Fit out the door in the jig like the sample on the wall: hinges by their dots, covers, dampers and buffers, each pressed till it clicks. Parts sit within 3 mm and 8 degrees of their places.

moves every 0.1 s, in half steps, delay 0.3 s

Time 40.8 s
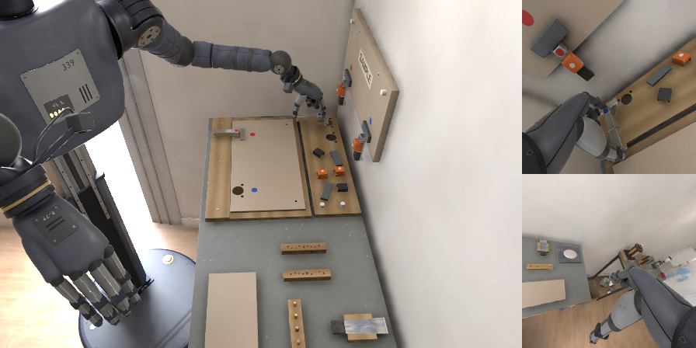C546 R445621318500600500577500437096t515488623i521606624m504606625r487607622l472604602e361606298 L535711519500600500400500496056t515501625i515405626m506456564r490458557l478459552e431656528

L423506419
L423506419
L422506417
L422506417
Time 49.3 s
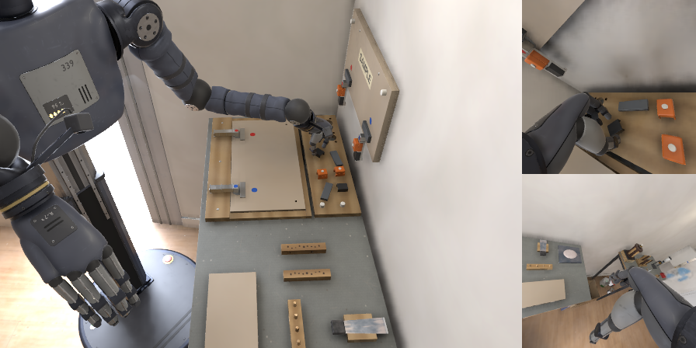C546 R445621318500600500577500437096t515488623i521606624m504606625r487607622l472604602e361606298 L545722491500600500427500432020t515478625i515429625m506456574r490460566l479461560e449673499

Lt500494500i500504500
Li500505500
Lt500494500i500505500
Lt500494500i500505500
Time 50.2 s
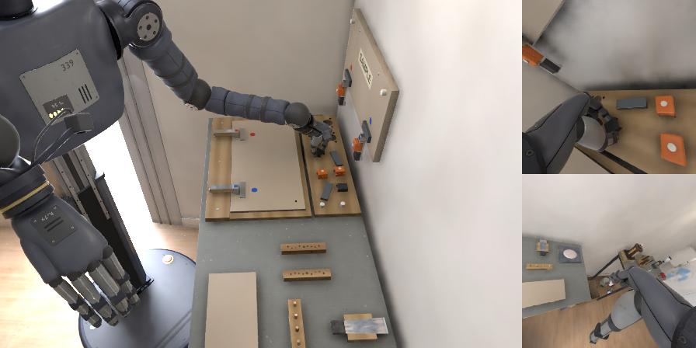C546 R445621318500600500577500437096t515488623i521606624m504606625r487607622l472604602e361606298 L545723491500600500427500432010t515471625i515434626m506457574r490460566l479461560e449673499

L500482500m500500497r500500497
L500466500m500500497r500500497l501499498
L496456500500504500500m500500497l501500498
L488456503501508502500m500500497r500500497l500500498
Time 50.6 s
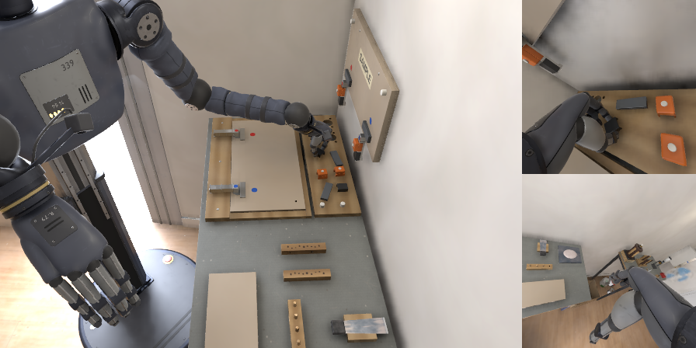C546 R445621318500600500577500437096t515488623i521606624m504606625r487607622l472604602e361606298 L545723491500600500427500432009t515470624i515436625m506456572r490460563l479461557e449673499

L474470507501520502500m500500497l500500498
L461488513500532500500m500500497r500499497l500500498
L453498515498536501500
L452498514498538501500m500500497r500499498l500499498
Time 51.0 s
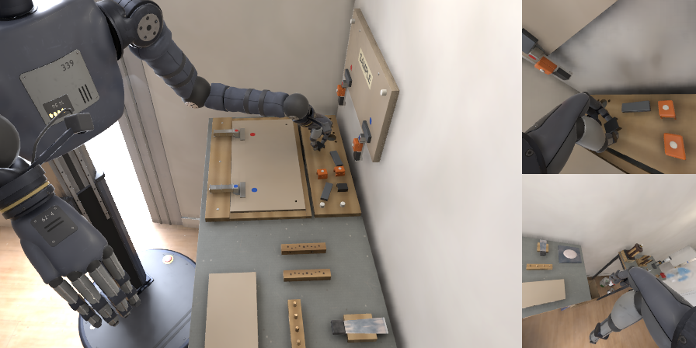C546 R445621318500600500577500437096t515488623i521606624m504606625r487607622l472604602e361606298 L544714491500600500424500435009t515470624i515436625m506456568r490460560l479460554e447671504

L452500514500538500500
L452500514500538500500e447464559
L454500513500536500500m500499499r500499499l500499499e450458560
L454500513498536501500
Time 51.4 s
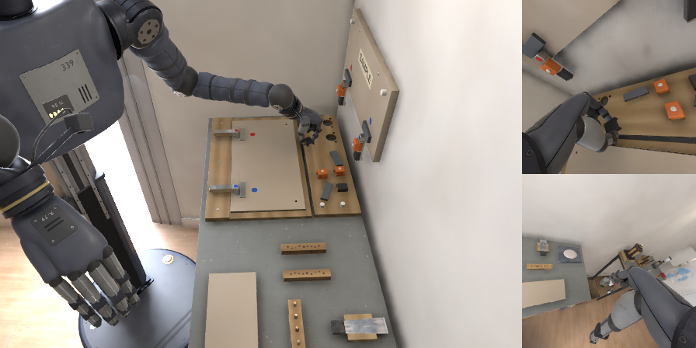C546 R445621318500600500577500437096t515488623i521606624m504606625r487607622l472604602e361606298 L534713494500600500409500458009t515470624i515436625m506456564r490459558l479460552e435667516

L453500515498536501500
L452500514499538498500r499499499
L452500514499538498500
L452500514498536501500
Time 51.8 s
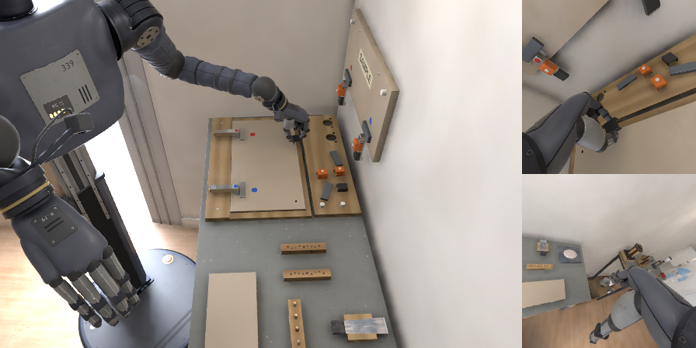C546 R445621318500600500577500437096t515488623i521606624m504606625r487607622l472604602e361606298 L524713497499600500401499484009t515470624i515436625m506455563r490458556l478459551e425657527

L455498514498536501500
L454500513500536500500e482432539
L454500513500538500500e481440531
L452500514500538500500e486440527
